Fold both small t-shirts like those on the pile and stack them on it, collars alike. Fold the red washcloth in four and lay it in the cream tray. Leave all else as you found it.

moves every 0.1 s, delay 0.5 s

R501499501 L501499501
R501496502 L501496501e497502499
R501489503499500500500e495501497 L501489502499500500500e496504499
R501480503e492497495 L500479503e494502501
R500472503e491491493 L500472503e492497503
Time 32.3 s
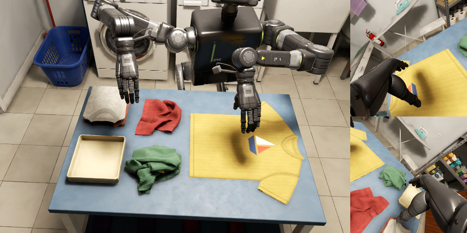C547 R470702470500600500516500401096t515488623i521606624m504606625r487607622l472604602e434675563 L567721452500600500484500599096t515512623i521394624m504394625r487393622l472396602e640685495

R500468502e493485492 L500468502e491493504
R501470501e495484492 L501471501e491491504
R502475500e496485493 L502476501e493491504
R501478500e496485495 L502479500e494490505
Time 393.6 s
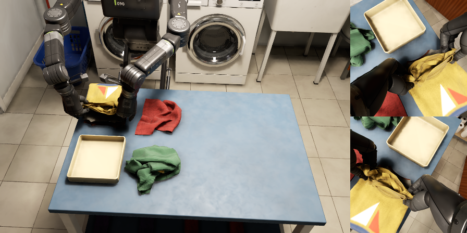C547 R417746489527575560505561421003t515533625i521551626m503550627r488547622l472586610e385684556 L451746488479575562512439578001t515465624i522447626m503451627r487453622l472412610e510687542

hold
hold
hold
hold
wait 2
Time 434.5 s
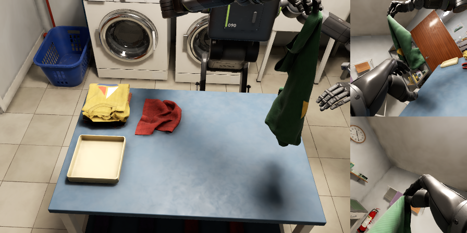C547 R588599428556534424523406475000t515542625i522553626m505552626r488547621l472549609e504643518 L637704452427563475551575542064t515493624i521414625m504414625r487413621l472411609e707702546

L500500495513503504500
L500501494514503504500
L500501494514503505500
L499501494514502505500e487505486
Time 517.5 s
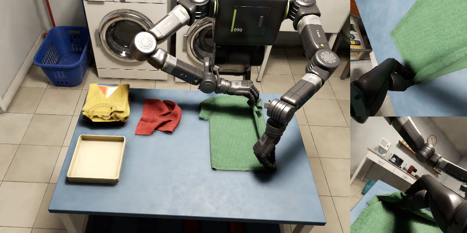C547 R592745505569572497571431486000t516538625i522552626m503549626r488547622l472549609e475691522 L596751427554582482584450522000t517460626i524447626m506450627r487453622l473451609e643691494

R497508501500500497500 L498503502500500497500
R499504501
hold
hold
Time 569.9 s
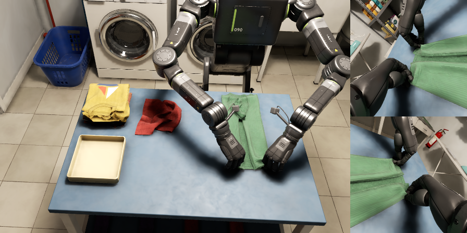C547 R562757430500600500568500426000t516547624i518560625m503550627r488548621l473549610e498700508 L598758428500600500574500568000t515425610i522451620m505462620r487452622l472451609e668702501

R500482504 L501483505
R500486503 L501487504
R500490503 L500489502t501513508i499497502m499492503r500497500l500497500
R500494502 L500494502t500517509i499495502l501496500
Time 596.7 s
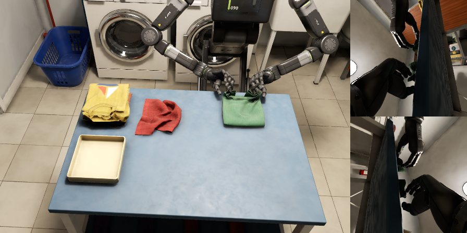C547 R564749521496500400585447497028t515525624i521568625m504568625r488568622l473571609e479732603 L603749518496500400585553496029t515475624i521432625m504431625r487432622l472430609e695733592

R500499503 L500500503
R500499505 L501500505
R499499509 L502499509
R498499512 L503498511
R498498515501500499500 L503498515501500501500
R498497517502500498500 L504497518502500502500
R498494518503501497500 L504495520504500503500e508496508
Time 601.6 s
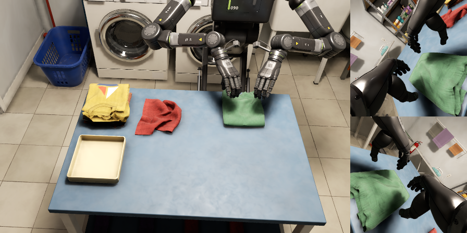C547 R567738506502597476548478415068t515505624i521588625m504588625r488589621l472591609e485713573 L599738504496597476554522581067t515495624i521412625m504412625r487412622l473412610e686716564

R501518494510504497500 L499518494510496502500
R501520497506503498500e505503499 L499520497506498502500
R501521499502502499500 L499521499502499501500
R500518500 L499519500500499500500
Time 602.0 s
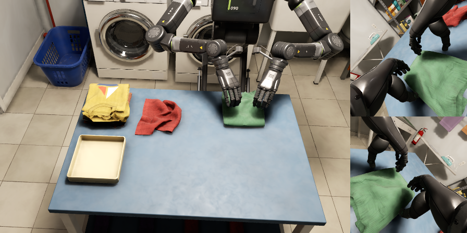C547 R568744501508600495541492409068t515505624i521588625m504588625r488589621l472591609e490713569 L598744499491600496549508587067t515495624i521412625m504412625r487412622l473412610e681715560

R500515501 L500516501
R500511500 L500511501500499500500
R500506500
hold
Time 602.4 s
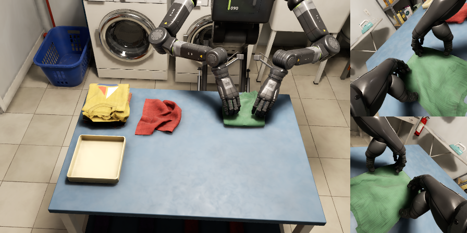C547 R568752499511599505537500407068t515505624i521588625m504588625r488589621l472591609e492715568 L597752497489599506546500589067t515495624i521412625m504412625r487412622l473412610e679717560

R500502501500501500500 Lm500499500
hold
Rm500501501r499500501 Lr500499499
Rm500502501
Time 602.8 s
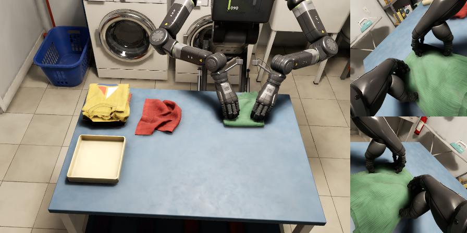C547 R568756499512599504537500407067t515505624i521588625m504587625r488589621l472591609e493717569 L597756497489599505545500590067t515495624i521412625m504412625r487412622l473412610e678719561

hold
Ri500501501
Rt501501501 Lr501500500
Lr501500501
hold
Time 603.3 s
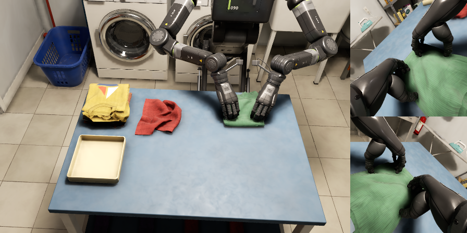C547 R568756499512599504536499407067t515505624i521588626m504587625r487588622l472591609e493717569 L597756497489599505545500590067t515495624i521412625m504412625r487411621l473412610e678720561

Rt501500500i500504500r500499500l500499500
Rt500507500i500499500m500498500r500496500l500495500
Rt501515499i500494500m500495500 Lr499500500
Rt501524497i500489499m500493499
Rt501517498m500493499r500495500l500497500
Rt500508499i500491499m500491500r500490500l500492500 Lm499499501
Rt500501500i500493499m500491500r500488500l500489500 Lt501500501
Rt499499500m500493500r500490500l500491500
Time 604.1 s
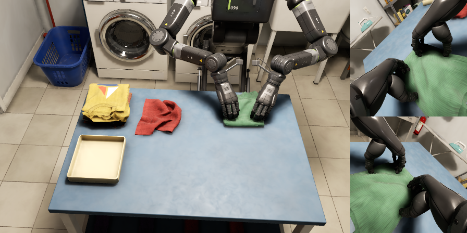C547 R568756499512599504536499407063t515509625i521587626m504587625r487587622l472587609e493717569 L597756497489599505544500590067t515495624i521412625m504412625r488411622l473412609e678720561

Rt499499500m500495500r500493499l500494500
Rt499498500l500496500 Lt500501500r500501500l499499500
Rt500498500i500498500r500497500 L501502501t500496500i500503500m500502500r500506500l499504500
Rt500497501l500498500 Lt500489499i499507500m501504499 B496500500
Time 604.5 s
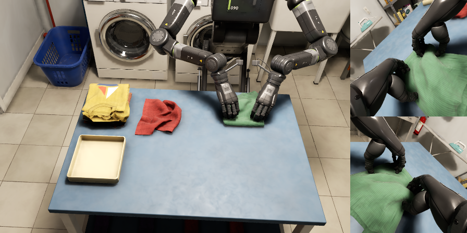C547 R568756498512599504536499407035t516527623i521577625m504576625r487576622l472578609e493717569 L597756497489599505545500590067t515495624i521412625m504412625r488411622l473412609e678720561

Lt501484499i499509500m501505499 B485500500
Rt500498501 Lt500489499m500505500r500505500l500503499 B469500500
Rr500498500 Li500506499m500507500r500508500l500506500 B458500500
Li500506500m500508501r500510500l500508500 B456500500
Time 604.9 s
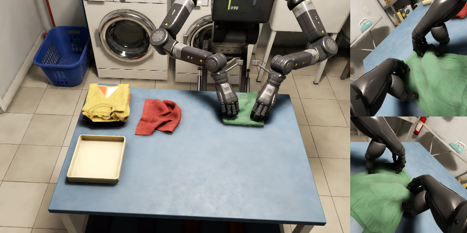C547 R568756498512599504536499407034t515524623i521575625m504573625r488570621l472571609e493717569 L597756497489599505545500589066t515494625i521413625m504413625r488413622l473413610e678720561

Lt500501500r500508500l500507500 B464500500
Rl500499500 Lm500504500r500506500l500505500 B480500500
Li500502500m500504500r500505500l500504500
Ll500503500
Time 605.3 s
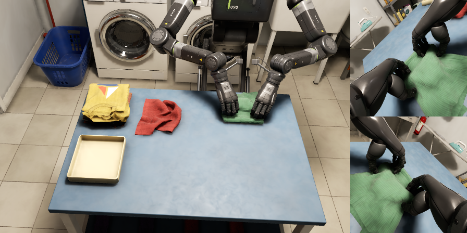C547 R569756505512599504536499407036t515523624i521575625m504572625r488569622l472570609e493717580 L597756504489599505545500589047t515480624i520420625m504417625r488418622l472418609e679720572

Rm500499501 Lr500503500
L501500502m499500500l500502500
R499500504 Li501500500
Rm499500500 Lr500501500
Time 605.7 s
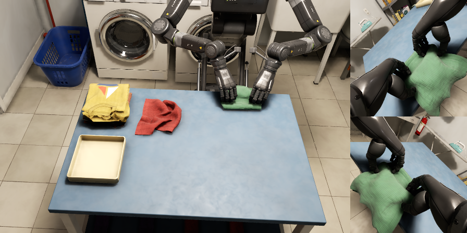C547 R569756521512599504536499407036t515522624i521574625m504572625r488567622l472569609e494717590 L598756520489599505545501589041t515481624i521426625m504424625r488429622l472427609e679720582

Rr500499500l500499500
Rm500499500
hold
Lm500501501
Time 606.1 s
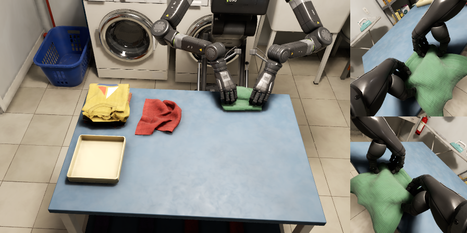C547 R569756519512599504536499407036t516521625i521573625m505570625r488567622l472569609e494717590 L598756517489599505545500589039t515482624i521427625m504427625r488431622l472429609e679720581

R500499501500500500500 L500499501500500500500
Ll500501500
hold
Ri500499501 Li500501500m500501500
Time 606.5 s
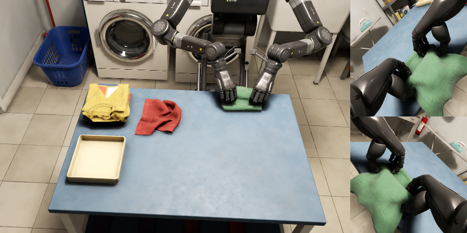C547 R569756519512599504536499407036t516521625i521574625m504571625r488567622l472569609e494717590 L598756517489599505545500589039t515481624i521427625m504426625r488432622l472430609e679720581

hold
Rt499501500 Lr500501500
Rm500499500r500499500l501499500 Lt500499500
Rt500502500i499499500
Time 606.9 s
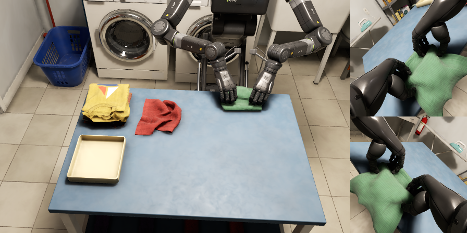C547 R569756519512599504537499407036t516521625i521574625m504570625r488566622l472568609e494717590 L598756517489599505545500589039t515481624i521427625m504427625r488432622l472430609e678720581

Rm500498500
Rt500499500i500502500m500502500r500503500l500503501 Lt500501500i500498500m500498500r499497500l500497501
Rt500491500i500509500m500510500r500513501l499513502 Lt500508501i500491501m500491501r499488501l500489501
Rt500484500i500515500m500518500r500520500l499521500 Lt500513500i500484500m500485500r500485501l500482500
Rt500484500i500515500m500517500r500516500l501516499 Lt500513500i500485500m500485500r500482500l501482498
Rt500487499i500512499m500514499r500516498 Lt500510499i500489499m500488499r500484498
Rt500491499i500508499m500509500r500512498l501504499 Li500495500m500492500r500487498
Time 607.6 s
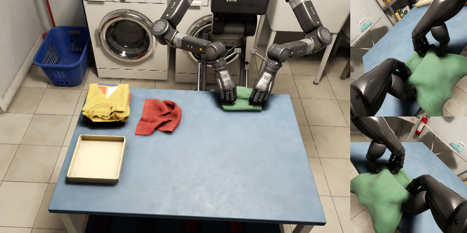C547 R569756519512599504537499407034t515522625i521573626m504570625r488566622l473568609e494717590 L598756517489599505545500589039t515481624i521428625m504427625r488432622l472430609e679720581

Rt500494499m500506500r500509499 Lt500501500i500499500m500494500r500492498
hold
Rt500498500i500501500m500503500r500500501 Li500501500m500498500
Rt500506501i500496501m500499501r500492501l499498500 Lm500499500r500500501
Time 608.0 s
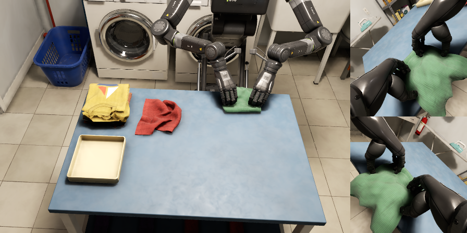C547 R569756519512599504536499407065t515507625i521588626m504587625r488585622l472589609e494717590 L598756518489599505545500589066t515494624i521412626m504413625r487415622l472410609e679720581

Rt501512501i500493501m500496501r500491500 Lm500500501r500501501
Rt501518500i500490500m500495500r500493500 Lr500502501
Rt501515499i500491500m500495499l500501499 Lm500501500r500503501
Rt500509499i500493500m500495500r500495500l500499499 Lr500503500
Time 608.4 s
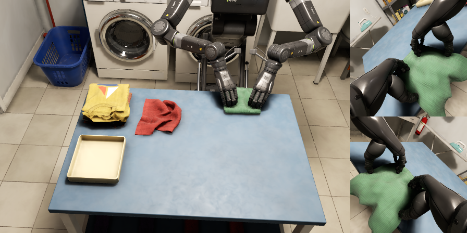C547 R569756519512599504536499407077t515501624i521593625m504593625r488595621l473590609e494717590 L598756518489599505545500589073t515496624i521409626m504407625r487405620l473408608e679720581

Ri500494500m500494500r500492500l499496499 Lm500501500r500503500
Rt499500500m500494500r500491500l499496498
Ri500496500r500493500l499496498 Lr500502500
Rt500499500i500497500m500497500r500495500l500497499 Lm500501500
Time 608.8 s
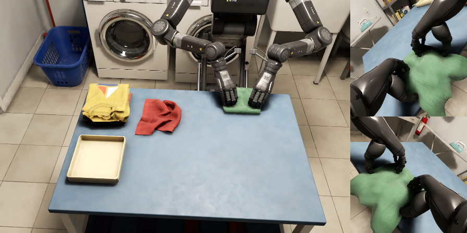C547 R569756519512599504536499407054t516517624i521584625m504588625r488586621l473584611e494717590 L598756518489599505545500589072t515496624i521410626m504408625r488407621l473408608e679720581

hold
Rt500499500m500498500r500497500l500498500
Lm500502500
Rl500499500
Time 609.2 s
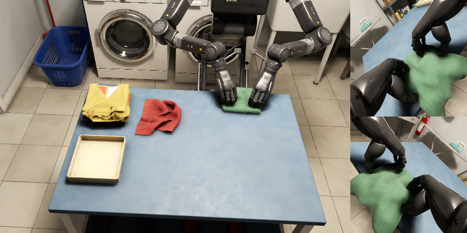C547 R569756519512599504536499407046t515520624i521580626m504581625r488577622l473578609e494717590 L598756518489599505545500589072t515496624i521410626m504409625r488409621l473408608e679720581

Rl500499500 Lr500501501
hold
R500499501 L500499501
R500496501 L500496501m499501501r499500500
R500493501t500499500 L501493501
R499490501 L501490501
R499487501500501500500 L501486501500499501500m500501500r500499500
R499483502 L500483502m501500500
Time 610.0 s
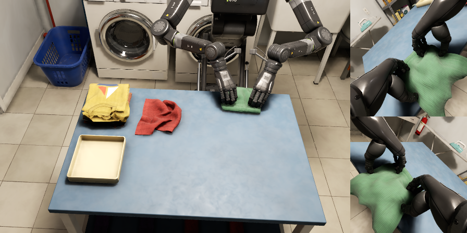C547 R569756519512599504536499407045t515518624i521578626m504579625r488573622l472575609e494717590 L598756518489599505545500589071t515496624i521410626m504410625r488411622l473408608e679720581

R499482502500501499500 L501481502500499501500m501499499
R499483502t500494501i500504500m500503501r500509500l500509500 L501483501
R499487501t500488501i500510500m500509501r500515500l500515500 L501486501
R500490501501500500500t500488500i500511500m500510500r500515500l501512500 L500490501501500500500
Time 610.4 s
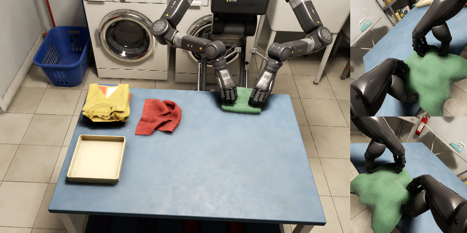C547 R569754519512599504536500407045t515518624i521578626m504579625r488573622l472575609e493716589 L598754518489599505545500590071t515496624i521410626m503411626r487410622l473408608e679719581

R500493501i500508500 L500493501
Rl500503499
hold
Rt500499500
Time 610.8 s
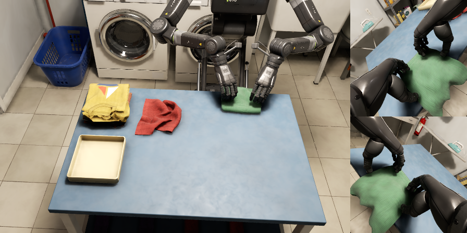C547 R569748519513599504535499406051t515514625i521580626m504581625r488578622l472581610e493714588 L598748518488599505543501590071t515496624i521410626m504410625r487410622l473408608e680717580

hold
hold
hold
hold
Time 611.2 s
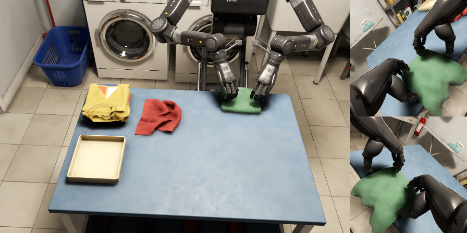C547 R569746519513599505535500406070t515505624i521590626m504589625r488590622l473591609e493713588 L598746518488599506543500590071t515496624i521410626m504410625r487410622l473408608e679716579

L500499502
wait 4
R500497504498501499500t500495500i500505500m500505500r500506500l500504498 L501497503498499501500t500505500i500495500m500495500r501495499l499496498
R500495506495502499500t500489500i500511500m500511500r500511500l500509496 L501495506496498501500t500511500i500490500m500489500r501489499l499491496
R500493509493502499500t500485499i500514499m500515500r500514500l500511495 L502493509493498501500t500515499i500486499m500485500r500485500l500492496
